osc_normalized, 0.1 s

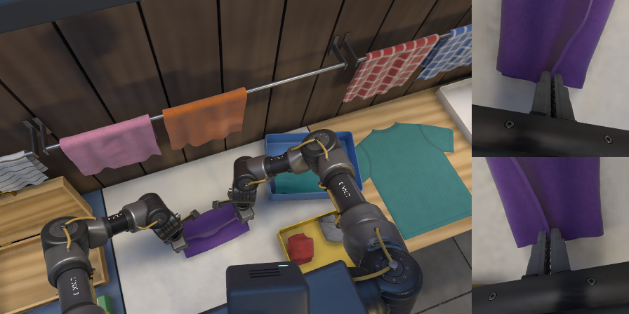R 419 -104 47, -7 9 -99, 99 9 -6, 4. L 400 109 47, -6 -10 -99, -99 -8 6, 3. Camera 110 24 1284, 39 -14 -91, -33 -94 0

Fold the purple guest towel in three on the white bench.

[0.022, 0.000, 0.090, 0.016, -0.047, -0.012, 0.88, 0.031, 0.004, 0.090, -0.008, -0.041, 0.001, 1.00]
